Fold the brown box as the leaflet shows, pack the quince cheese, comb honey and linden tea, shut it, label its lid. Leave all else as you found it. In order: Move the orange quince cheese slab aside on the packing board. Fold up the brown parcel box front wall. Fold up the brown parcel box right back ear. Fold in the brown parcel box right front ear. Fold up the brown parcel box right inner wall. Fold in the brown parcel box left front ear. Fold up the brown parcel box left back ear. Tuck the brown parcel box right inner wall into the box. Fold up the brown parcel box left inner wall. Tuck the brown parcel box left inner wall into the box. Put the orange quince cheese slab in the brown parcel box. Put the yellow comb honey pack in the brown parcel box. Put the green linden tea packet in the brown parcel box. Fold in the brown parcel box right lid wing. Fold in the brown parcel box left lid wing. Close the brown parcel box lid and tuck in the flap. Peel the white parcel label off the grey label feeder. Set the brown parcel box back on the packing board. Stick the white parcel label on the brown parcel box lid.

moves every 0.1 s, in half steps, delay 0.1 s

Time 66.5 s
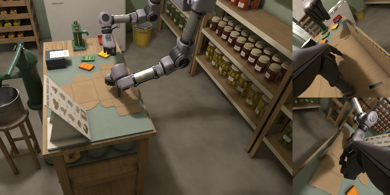C541 R461699581498600507533507406000t511547604i521547607m505544566r488541559l473539554e520650636 L471722528499600501544502410072t515514622i526398625m505457575r489460566l473462560e555653511

Rt501497502i500502501m500500503r500499503l500499502
Rt502506497i500494496 Lt499493501
Rt504516491i499485489m500500498r500501498l500501499
Rt506522484i499480482m500500497r500500497l500501498
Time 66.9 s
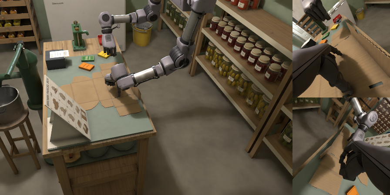C541 R461699581498600507533507406000t512544606i521550608m505544570r489540562l473538556e520650636 L471722528499600501544501410072t515514622i526397625m505457575r489460566l473462560e555653511

Rt504515490i499486489m500500497r500500497l500500498
Rt501489506i501509507m500500497r500501497l500501498 Lt500493502
Ri501513510r500501499
Rt501488506m500500502r500500503l500500502
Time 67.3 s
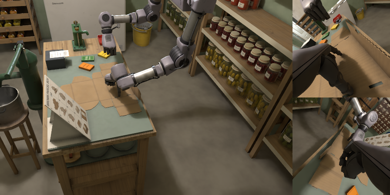C541 R461699581498600507533507406000t511550603i521544605m505544566r488541558l473539554e520650636 L471722528499600501544502410072t515514622i526397625m505457575r489460566l473462560e555653511

Rm500500505r500499505l500499504
Rt501497501i500502500l500499503
Rt502507497i500493495m500500501r500500501l500499500
Rt504517490i499484488m500500498r500500498l500500498 Lt500493501
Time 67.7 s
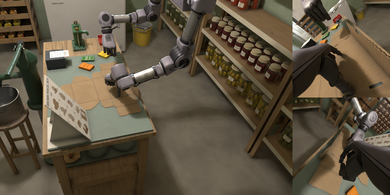C541 R461699581498600507533507406000t512541607i521552609m505544571r489541563l473538557e520650636 L471722528499600501544502410072t515514622i526398625m505457575r489460566l473462560e555653511

Rt505522485i498480483m500500497r500500497l500500498
R497502497499502499500t504515490i499486488r500500498
R486506489496506499500t500492504i501509503m500500502r500500502l500500501 Lt500493502
R478508483493508499500t499467510i503532512m500499504r500499505l500499504
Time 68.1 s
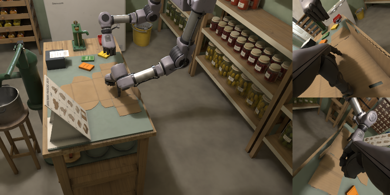C541 R460699580499600506532506406000t512553600i520540600m505544568r489541561l473538555e519650635 L471722528499600501544501410072t515514622i526397625m505457575r489460566l473462560e555653511

R476508484493510499500t498459511i504541512m500499504r500499505l500499504
R475508483493510499500t499469506m500500504
R478510483493510499500t502485501l500500501
R476510481493510499500t503495499i500503499
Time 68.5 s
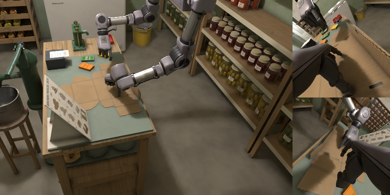C541 R454701575500600501525501403033t510514611i524581613m505543573r489540566l473537559e515650632 L471722528499600501544502410072t515515622i526398625m505457575r489460566l473462560e555653511

R476510484493510499500t503499500i500499499
R475508483493510499500t502500500
R476508484493510499500t502501500
R478510483492510500500i500499500 Lt499493501
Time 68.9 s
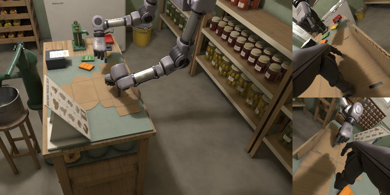C541 R448703571502600496518496402036t513512611i524581612m505543574r489540566l473537559e511650629 L471722528499600501544502410072t515514622i526397625m505457575r489460566l473462560e555653511

R479514484492510500500
R473526484493508499500i500499500
R463544483496506499500t501501500i500499500
R465560484i500499500 Lt500493502
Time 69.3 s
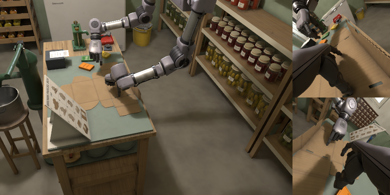C541 R442707567502599490512490401034t514513611i524580612m505543574r489540566l473537559e507649625 L471722528499600501544501410072t515514622i526397625m505457575r489460566l473462560e555653511

R475568488
R487568496
R499566499
R506548500
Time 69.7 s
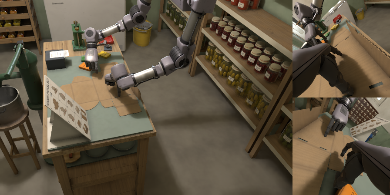C541 R436721564503599490511489401033t515514611i524580612m505543574r489540566l473537559e498647618 L471722528499600501544502410072t515515622i526398625m505457575r489460566l473462560e555653511

R507522501 Lt500493501
R507508496
R510506490t499499502
R513506485 Lt500492502
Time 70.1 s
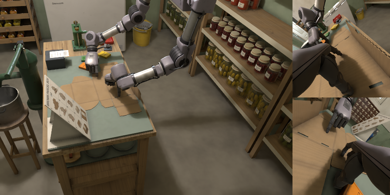C541 R436724564502600490511490401032t516514610i524580612m505543574r489540566l473537559e496646616 L471722528499600501544502410072t515515621i526397625m505457575r489460566l473462560e555653511

R514506486
R514508489
hold
R511504497t500500502
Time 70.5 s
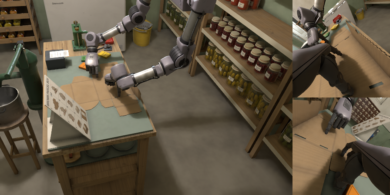C541 R437724561502600491511491401034t515513610i524580612m505543574r489540566l473537559e497646615 L471722528499600502544502410073t515515621i526398625m505457575r489460566l473462560e555653511

R510496499
R510484499 Lt499492502
R510470496
R509462492
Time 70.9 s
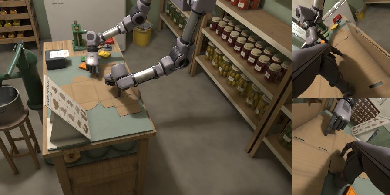C541 R438722561502599490511490401034t515512612i524580612m505543574r489540566l473537559e498647615 L471722528499600501544502410072t515514622i526397625m505457575r489460566l473462560e555653511

R510462485t500501499
R512466480
R516472476 Lt500493502
R513480479
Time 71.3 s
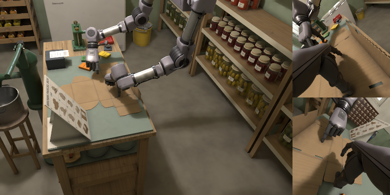C541 R439714557502599490511490401033t515514611i524580612m505543574r489540566l473537559e502648615 L471722528499600501544502410072t515514622i526397625m505457575r489460566l473462560e555653511

Lt500493501
R506498500
hold
Lt500493502
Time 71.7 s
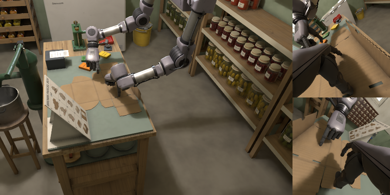C541 R440712555502599490511490401033t515514611i524580612m505543574r489540566l473537559e503649614 L471722528499600501544501410072t515514622i526397625m505457575r489460566l473462560e555653511

hold
R504502501
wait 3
Lt500493501
hold
hold
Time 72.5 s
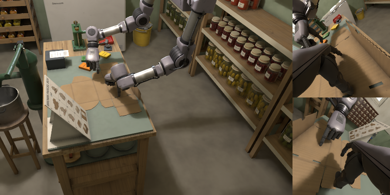C541 R440712555502599490511490401033t515514611i524580612m505543574r489540566l473537559e503649614 L471722528499600501544502410072t515514622i526397625m505457575r489460566l473462560e555653511

Lt500493502
hold
hold
hold
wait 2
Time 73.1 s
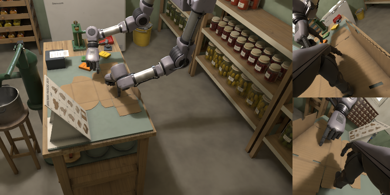C541 R440712555502599490511490401033t515514611i524580612m505543574r489540566l473537559e503649614 L471722528499600501544502410072t515514622i526398625m505457575r489460566l473462560e555653511

Lt500493501
hold
hold
hold
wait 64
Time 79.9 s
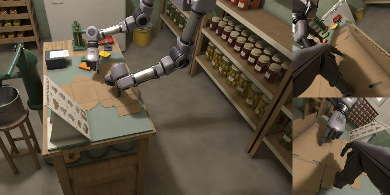C541 R440712555502599490511490401033t515514611i524580612m505543574r489540566l473537559e503649614 L471722528499600501544501410072t515514622i526397625m505457575r489460566l473462560e555653511

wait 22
R501504507
R493514535
R485526562
R488538556
R495542530
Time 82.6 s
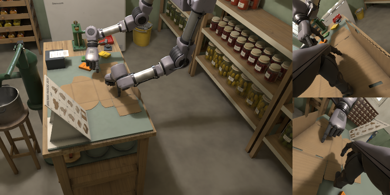C541 R438714561502599490511490401033t515514611i524580612m505543574r489540566l473537559e501648617 L471722528499600501544501410072t515514622i526397625m505457575r489460566l473462560e555653511

R501548510
R504548504
R506530500
R507512499
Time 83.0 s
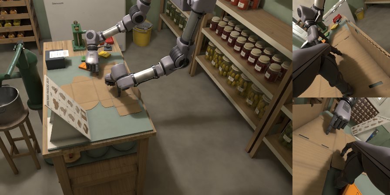C541 R437724564502599490511489401033t515514611i524580612m505543574r489540566l473537559e497646617 L471722528499600501544501410072t515514621i526397625m505457575r489460566l473462560e555653511

R510508493
R513508487t499499501
R514508483
R514508486t500498502
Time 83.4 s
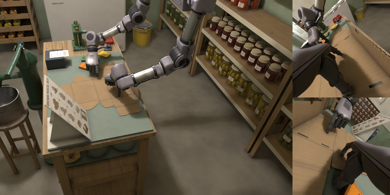C541 R437724563502600490511490401032t515514610i524580612m505543574r489540566l473537559e497646616 L471722528499600501544501410072t515514621i526397625m505457575r489460566l473462560e555653511

R513506490 Lt500494502
hold
R511500497
R511492497
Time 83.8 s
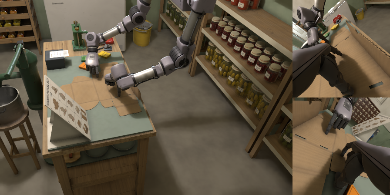C541 R437724561502600491511491401034t515513611i524580612m505543574r489540566l473537559e498647615 L471722528499600502544502410073t515515621i526398625m505457575r489460566l473462560e555653511

R510478496
R509464494t500501500 Lt500493502
R509460489t500502499
R512464483
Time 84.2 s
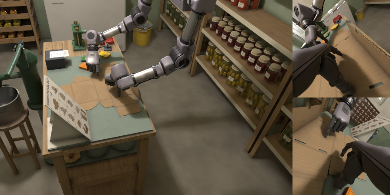C541 R438719560502599490511490401034t515512612i524580612m505543574r489540566l473537559e500648616 L471722528499600502544502410072t515515622i526398625m505457575r489460566l473462560e555653511

R513468476
R514474475
R512486483
hold
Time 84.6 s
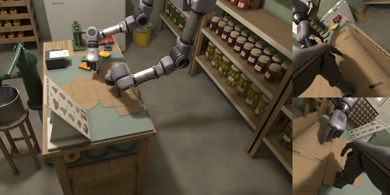C541 R440712556502599490511490401033t515514611i524580612m505543574r489540566l473537559e503649615 L471722528499600502544502410072t515514622i526398625m505457575r489460566l473462560e555653511

Lt500494501
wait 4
Lt500493502
Lt500494501
hold
hold
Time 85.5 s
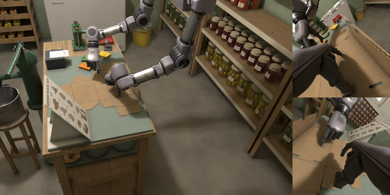C541 R441712555502599490511490401033t515514611i524580612m505543574r489540566l473537559e504649614 L471722528499600501544501410072t515514622i526397625m505457575r489460566l473462560e555653511

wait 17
R494512528
R485524554
R484532555
R490534535
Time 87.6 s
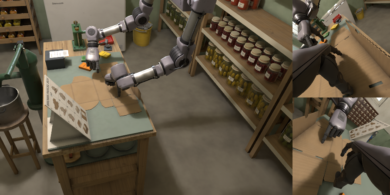C541 R439714560502599490511490401033t515514611i524580612m505543574r489540566l473537559e502648617 L471722528499600501544501410072t515514622i526397625m505457575r489460566l473462560e555653511

R498538518
R504538507
R504526501
hold
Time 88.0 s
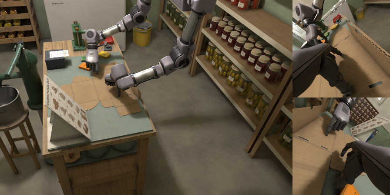C541 R437721565502599490511489401033t515514611i524580612m505543574r489540566l473537559e498647618 L471722528499600501544501410072t515514622i526397625m505457575r489460566l473462560e555653511

hold
R506502503
hold
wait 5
R504506501
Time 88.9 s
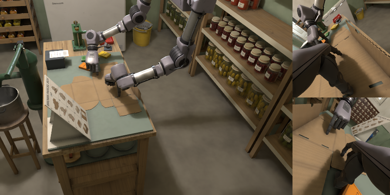C541 R437723565502599490511490401033t515514611i524580612m505543574r489540566l473537559e498646617 L471722528499600501544501410072t515514622i526397625m505457575r489460566l473462560e555653511

R504510501
R504510501
R506510503
R504510501
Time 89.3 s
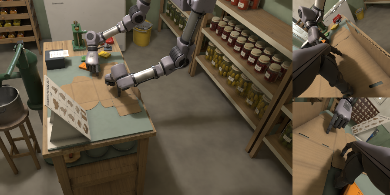C541 R437724565502599490511490401033t515514611i524580612m505543574r489540566l473537559e497646617 L471722528499600501544501410072t515514622i526397625m505457575r489460566l473462560e555653511

R504500501
hold
Rt500499501
hold
hold
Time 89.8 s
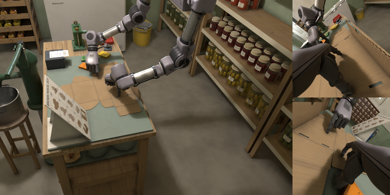C541 R437724565502599490511490401033t516514611i524580612m505543574r489540566l473537559e497646617 L471722528499600501544501410072t515514622i526397625m505457575r489460566l473462560e555653511

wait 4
Rt499499499
hold
hold
Rt500501500
hold
hold
hold
Rt500499500
hold
R507504501
R508506500
R510508496
R511508492t501500501
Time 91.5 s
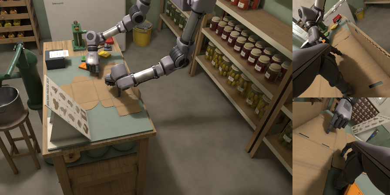C541 R437724564502599490511490401033t515513610i524580612m505543574r489540566l473537559e497646617 L471722528499600501544501410072t515514622i526397625m505457575r489460566l473462560e555653511

R513506487 Lt499494502
R513506485
R513508487
hold
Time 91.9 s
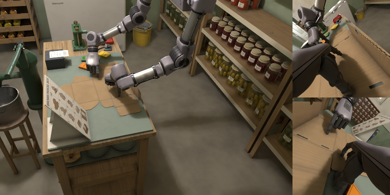C541 R438724562502600490511490401033t515513610i524580612m505543574r489540566l473537559e498647615 L471722528499600502544502410073t515515621i526398625m505457575r489460566l473462560e555653511

hold
hold
Rt500500502
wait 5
Rt500501502
hold
hold
Rt500501501
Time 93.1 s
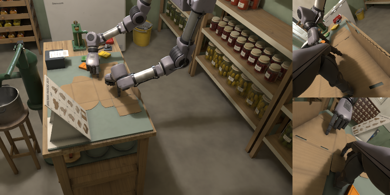C541 R438724561502600491511490401034t516513611i524580612m505543574r489540566l473537559e498647615 L471722528499600502544502410072t515515622i526398625m505457575r489460566l473462560e555653511

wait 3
Rt500502501 Lt500493501
hold
hold
R511508494
R513510490
hold
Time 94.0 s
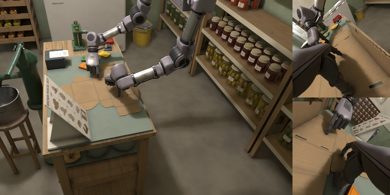C541 R438724561502600491511491401034t515513611i524580612m505543574r489540566l473537559e498647615 L471722528499600501544502410072t515514622i526397625m505457575r489460566l473462560e555653511

R511508494t500503501
R511502494
R511494494t500504501
R511482492
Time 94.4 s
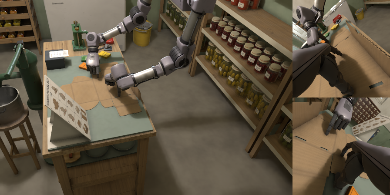C541 R438724561502600491511491401035t514511612i524580612m505543574r489540566l473537559e499647615 L471722528499600501544502410072t515515621i526397625m505457575r489460566l473462560e555653511

R510472490t502506499
R509478492
Rt503507498
Rt503508497
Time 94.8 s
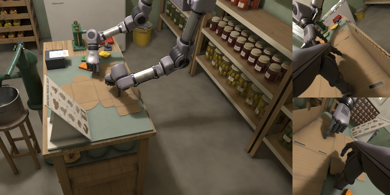C541 R439719560502600491511490401036t514510613i524580612m505543574r489540566l473537559e501648616 L471722528499600501544502410072t515515621i526398625m505457575r489460566l473462560e555653511

Rt504508497
Lt499493502
Rt504507497
hold
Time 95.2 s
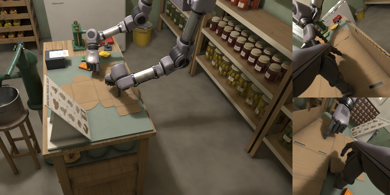C541 R439719560502600491511490401034t514512612i524580612m505543574r489540566l473537559e501648616 L471722528499600502543502410073t515515621i526398625m505457575r489460566l473462560e555653511

Rt503507498
Rt503507498
hold
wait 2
Rt504507499
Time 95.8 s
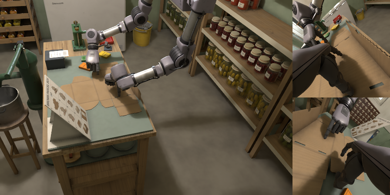C541 R438718560502600491512491401034t515513611i524580612m505543574r489540566l473537559e501648616 L471722528499600502544502410072t515515622i526398626m505457575r489460566l473462560e555653511

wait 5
Rt503508499
hold
R511502492
R513490485
R517478478
R519474471 Lt499493501
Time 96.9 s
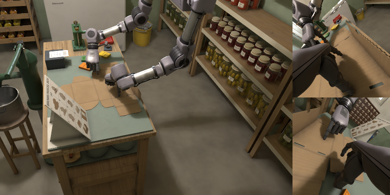C541 R439716559502600491512491401034t515513611i524580612m505543574r489540566l473537559e501648616 L471722528499600502544502410072t515515622i526398626m505457575r489460566l473462560e555653511

R520480466
R517492475
hold
hold
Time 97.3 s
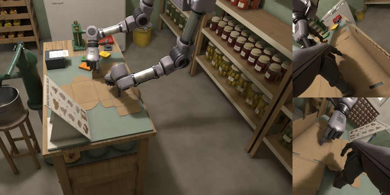C541 R440711555501600491512491401032t517514609i524580612m505543574r489540566l473537559e504649614 L471722528499600502544502410072t515515622i526398625m505457575r489460566l473462560e555653511

Rt501507501
Rt501506502
hold
hold
R505496514487502498500t501507502
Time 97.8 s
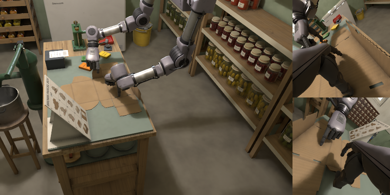C541 R440711555502600491511491401033t516514610i524580612m505543574r489540566l473537559e504649614 L471722528499600502544502410072t515515621i526398625m505457575r489460566l473462560e555653511

R498488533477502500500t501507502
R491512551475502500500t500503501
R487544552476502498500t499496500
R491564537t498494499
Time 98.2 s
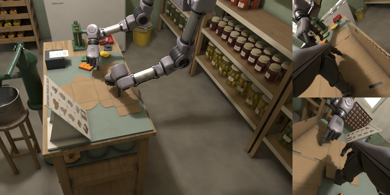C541 R439711560502598479511479403027t517520612i524580612m505543574r489540566l473537559e503648620 L471722528499600501544501410072t515514622i526397625m505457575r489460566l473462560e555653511

R498566516
R506542494
R512516483
R517498469t500499500
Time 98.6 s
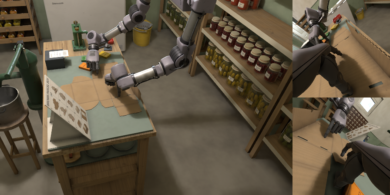C541 R437722564503596473510472404032t515514611i524580612m505543574r489540566l473537559e497646618 L471722528499600501544501410072t515514622i526397625m505457575r489460566l473462560e555653511

R520490458503500500500
R520472458
R519454459
R523456452
